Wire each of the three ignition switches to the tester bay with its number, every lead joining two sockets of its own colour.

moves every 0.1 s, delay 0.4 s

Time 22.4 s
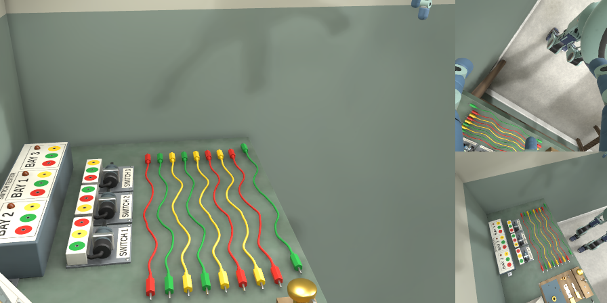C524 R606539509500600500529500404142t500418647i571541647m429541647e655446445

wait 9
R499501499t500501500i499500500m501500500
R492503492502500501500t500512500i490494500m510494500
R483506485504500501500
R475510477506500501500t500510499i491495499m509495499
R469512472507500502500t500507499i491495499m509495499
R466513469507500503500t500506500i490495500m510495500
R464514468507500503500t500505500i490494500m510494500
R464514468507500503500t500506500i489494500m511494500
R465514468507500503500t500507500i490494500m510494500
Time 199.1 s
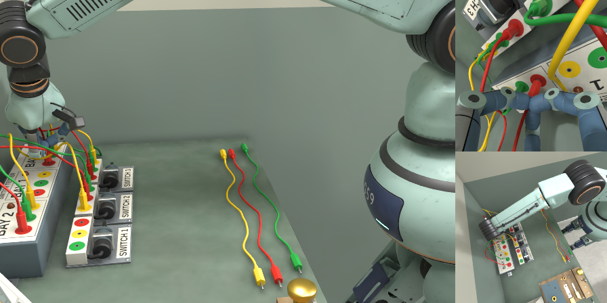C524 R417594461489590541415513449001t500491633i505503631m492507633e503504444

R500510500
R501510501
hold
hold
R500504502i492495494m513491490
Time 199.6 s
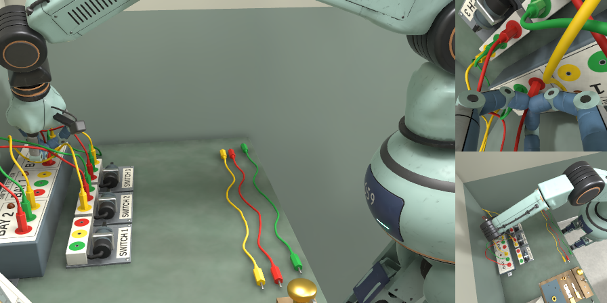C524 R417595461489590542415513449001t500490633i505503630m492506633e503505444

R500500502t500506495i497498497m507494493
R500498502t500498498i505503501m499499498
R500496501t500493500i509505503m494502500
R501490497i509505503m493502500
R502483492t500495501m494502501
R503473486
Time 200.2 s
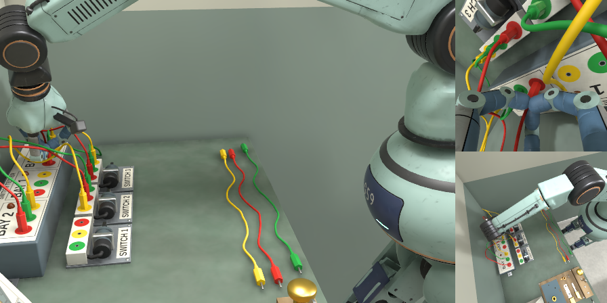C524 R418595461489590541415513449001t500490633i505503630m492506633e503504444

R505466482i501501500m499500500
R507467482
R510473484
R514471482
R517465478
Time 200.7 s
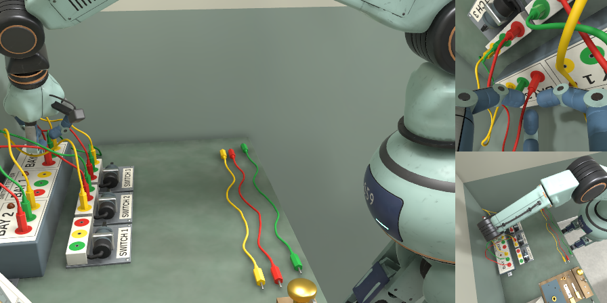C524 R419584456489590541415513449017t500483633i514508633m485508633e507498442

R520463476499500499500
R521465476498499498500t500496500i504502500m497502500
R524472479496497497500
R528481480493494496500m497502500
R532488481491492494500
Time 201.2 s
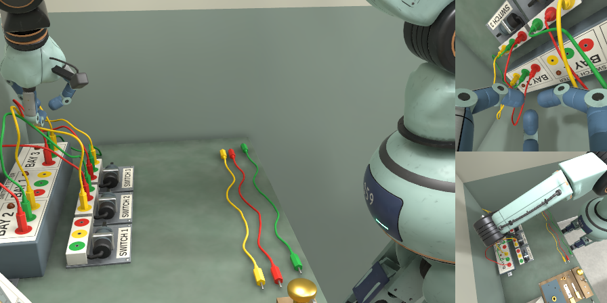C524 R426568446489590541415513449018t500483633i514508632m485508632e515484438

R533494482489490493500
R534498482488490492500
R534501482487490492500
R535507482487489492500
R535514482487489492500
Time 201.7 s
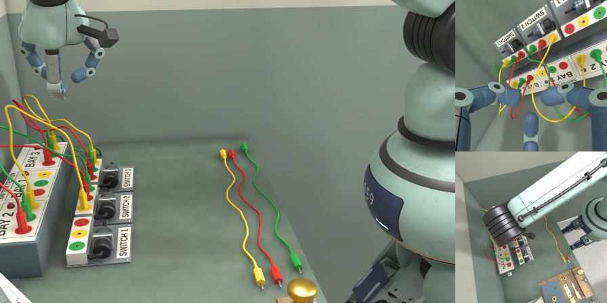C524 R442557435492595530422513438026t500479633i518510632m482510632e528470438

R534520482488490492500
R534523482488490493500
R534524482487490493500
R534524483487490492500
R534525482487489492500
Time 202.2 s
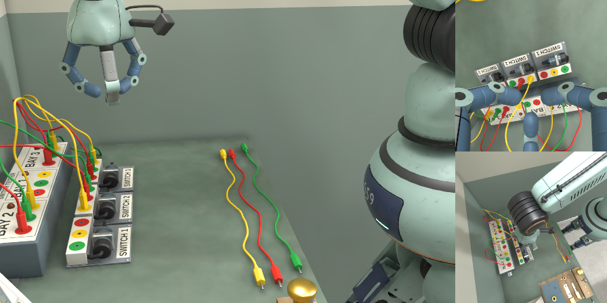C524 R462561425502600506438507422026t500479633i518510633m482510633e537463441

R533524482488489493500
R533524482488490493500
R533525483488490493500
R531527484489491493500
R529529485490491494500
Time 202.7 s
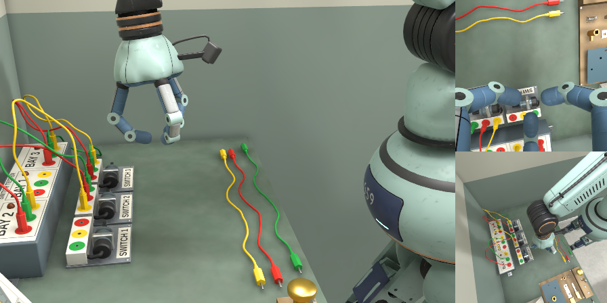C524 R481574414517597485455495411026t500479633i518510633m482510633e538462441

R526530486491492494500
R522529488492493495500
R518525490493495496500
R514520493495496497500
R508511496497498499500
